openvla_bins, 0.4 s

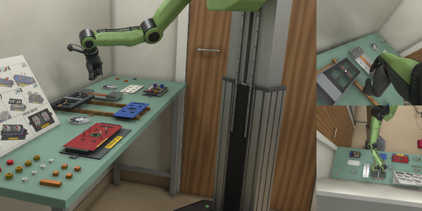R -306 -116 1573, 2 98 21, 8 -21 98, 12, tips 18 28 106, 18 67 108, 6 43 74, -10 40 66. Base. Camera 454, 3 -96 -28

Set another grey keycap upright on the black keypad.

75 122 65 103 36 114 33 128 128 128 128 128 128 128 128 128 128 128 128 128 128 128
